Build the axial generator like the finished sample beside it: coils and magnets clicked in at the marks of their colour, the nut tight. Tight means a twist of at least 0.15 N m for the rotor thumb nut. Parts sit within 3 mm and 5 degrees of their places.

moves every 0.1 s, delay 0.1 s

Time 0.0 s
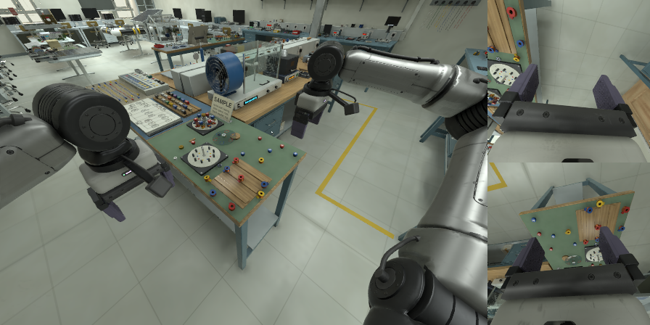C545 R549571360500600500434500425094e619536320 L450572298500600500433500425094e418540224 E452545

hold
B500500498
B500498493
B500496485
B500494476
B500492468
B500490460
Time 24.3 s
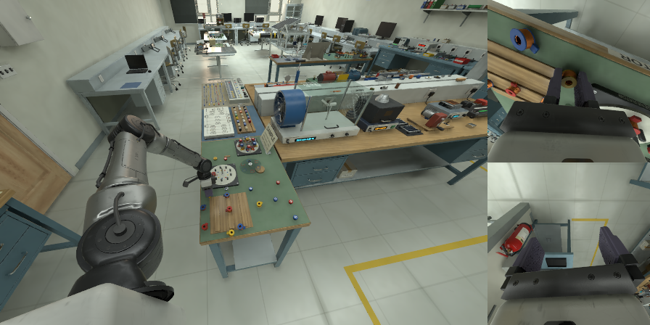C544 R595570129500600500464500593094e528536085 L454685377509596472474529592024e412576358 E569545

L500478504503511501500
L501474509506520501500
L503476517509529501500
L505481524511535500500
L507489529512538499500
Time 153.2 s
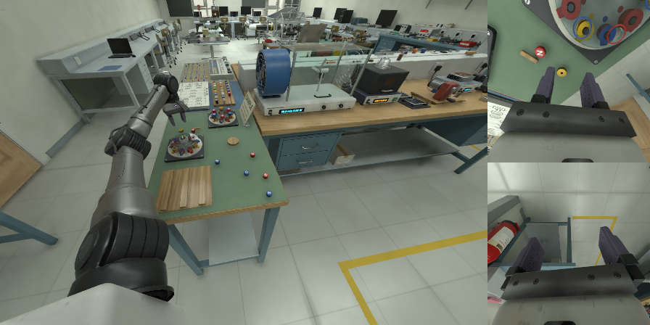C544 R595571129500600500464500593094e528537084 L418609434501600499425500434045e406585355 E569545

L490529521501484501500
L494528512501489501500
L497522505
L498515502
L499507501
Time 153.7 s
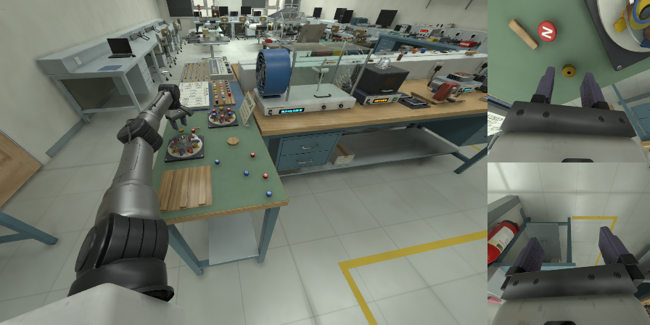C544 R595571129500600500464500593094e528537085 L414621442499600500441499420045e416580360 E569545

L500503501
hold
hold
hold
L500506499
L500511499
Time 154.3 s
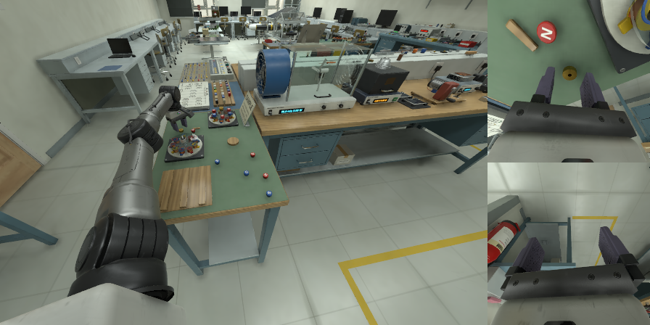C544 R595571129500600500464500593094e528537085 L414622442500600500440500420045e416580360 E569545

L500513499
L500510499
L500506500
hold
hold
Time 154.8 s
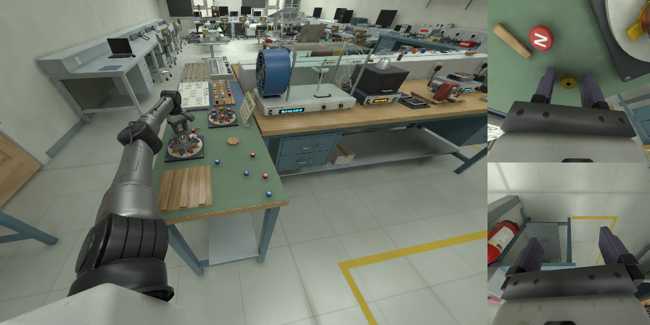C544 R595571129500600500464500593094e528537085 L414627442499600500440500420045e415582360 E569545

hold
L500500500500500500460
L500500500500500500460
L500500500500500500460
hold
L500500500500500500461
hold
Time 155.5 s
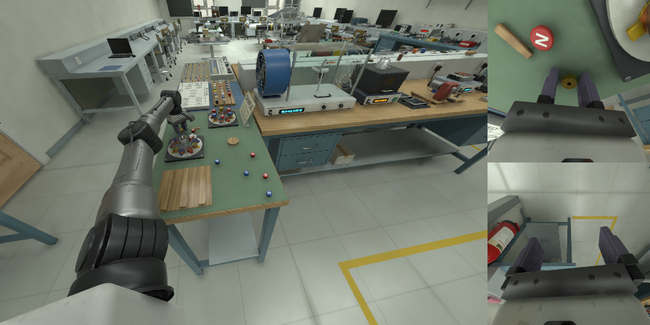C544 R595571129500600500464500593094e528537085 L414627442500600500440500420030e416582360 E569545

hold
hold
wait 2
L500493500
L501484498500498499500
L504474492500492499500
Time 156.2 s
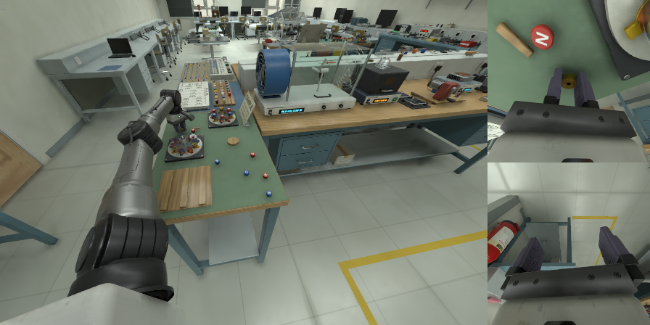C545 R595571129500600500464500593094e528537085 L414626442500600500441500420024e416582360 E569545

L507468483500484500500
L512469470500476501500e470518483
L516474460499471500500
L518481455499469500500
L519486455499469500500e477520480
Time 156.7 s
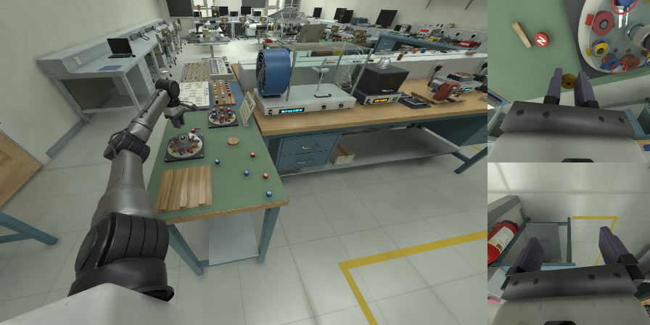C544 R595571129500600500464500593094e528537085 L420611429500600501473500404024e405588353 E569545

L519490458499472500500e475507480
L517492461499477500500e476497483
L514494467499484499500e480496485
L512496472499490499500e485498488
L509500481e491500492
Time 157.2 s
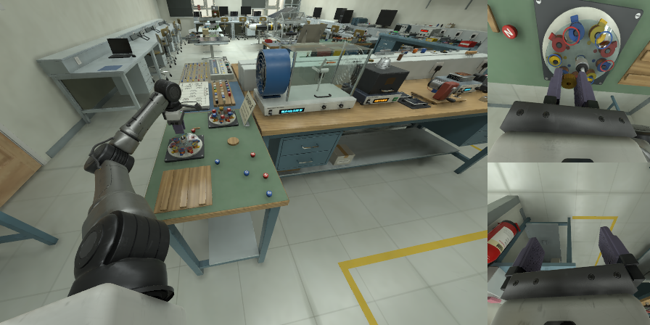C544 R595571129500600500464500593094e528537085 L428606409499600501512501401024e393593344 E569545

L506502489
hold
L501501499
hold
hold
hold
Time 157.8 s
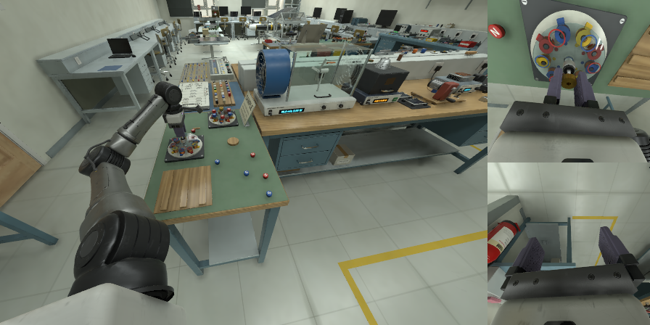C544 R595571129500600500464500593094e528537084 L430607405500600500515500401024e390593342 E569545

L500501500500496500500
L500503500500490500500
L500504500500486500500
L500504500500484500500
L500503500500483500500
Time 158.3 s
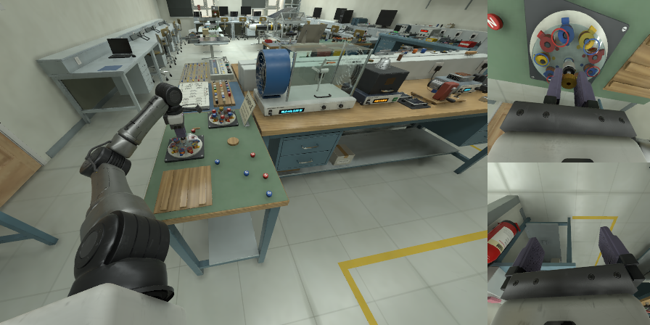C544 R595571129500600500464500593094e528537084 L430608405500600500528500404024e391594341 E569545

L500503500500484500500
L500503500500484500500e499501499
L500504500500484500500
L500504500500484500500
L500503500500484500500
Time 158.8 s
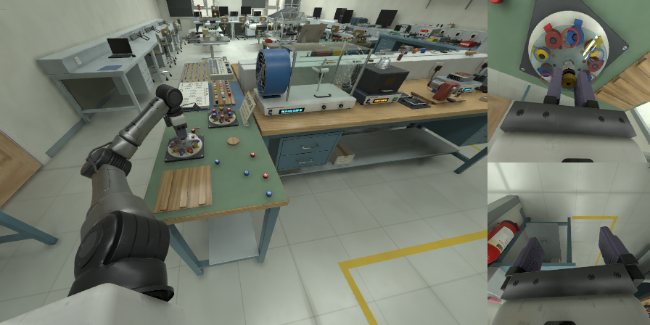C544 R595571129500600500464500593094e528537085 L430610405500600500555500416024e391595341 E569545

L500503500501487500500
hold
L500500500500501500500
hold
hold
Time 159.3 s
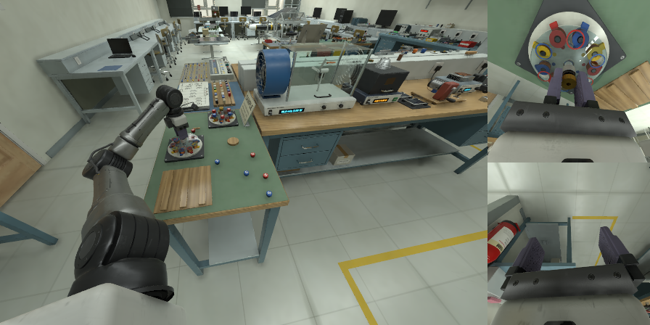C544 R595571129500600500464500593094e528537085 L430610405500600500564500423024e391596341 E569545

hold
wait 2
L499501499499513500500
L499501499499529500500
L499502499499545500500e495492498
L499502499499556500500
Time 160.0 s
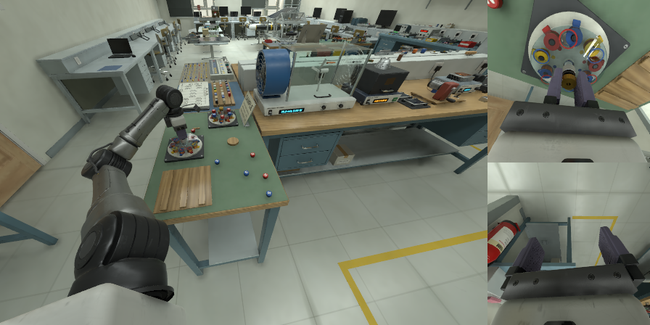C544 R595571129500600500464500593094e528537084 L430610405500600500542500409024e391596341 E569545

L499502500499562500500
L499502500500563500500e501503500
L499502500500563500500
L499502500500563500500
L499502501500563500500e500500500
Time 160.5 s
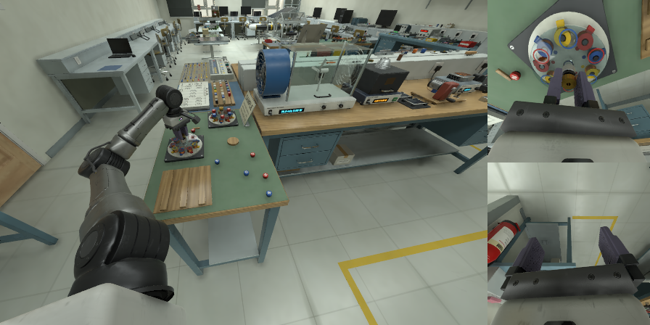C544 R595571129500600500464500593094e528537085 L430610405500600500440500420024e390594341 E569545

L499502501500564500500
L499502501500563500500
L499502501500563500500
L500502501500563500500e501503500
L500502501500564500500
